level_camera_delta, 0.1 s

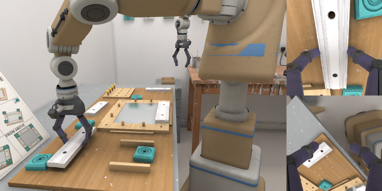R 229 203 1242, 0 100 0, 66 0 -75, 57, tips 0 -37 146, 0 36 147. L -226 325 565, 0 100 0, -98 0 18, 46, tips 0 31 146, 0 -32 146. Base. Camera 374, -1 30 95, 100 3 0

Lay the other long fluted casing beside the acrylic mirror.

R500500500t500500500i500500500 L503466520500500500485t500483495i500525493
